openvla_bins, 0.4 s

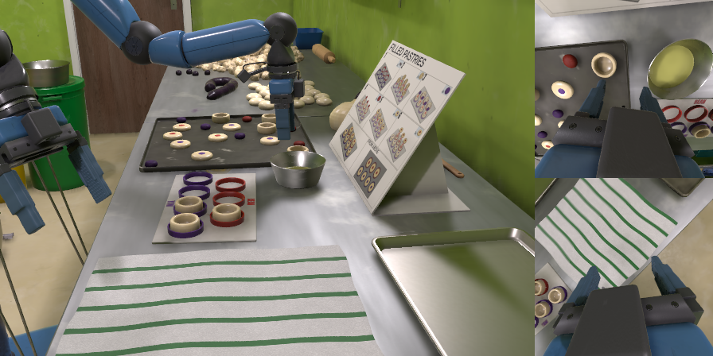R -249 34 697, 49 87 2, -53 32 -79, 94. L 44 -111 1283, 7 93 35, -18 36 -92, 63. Base. Camera 456, -1 -93 -37

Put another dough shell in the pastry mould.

128 128 128 128 128 128 255 148 128 158 128 128 128 170 128 128 128
